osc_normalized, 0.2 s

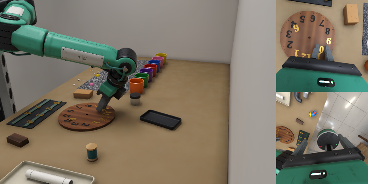R 576 49 309, 0 0 -100, 0 -100 0, 110. L 507 516 26, -33 -38 -87, -77 64 1, 20. Camera 1361 410 444, -88 25 -39, 28 96 -1

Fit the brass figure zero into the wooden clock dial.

[0.000, 0.000, 0.000, 0.000, 0.000, 0.000, -1.00, -0.003, -0.003, 0.010, 0.000, 0.000, 0.000, 0.45]
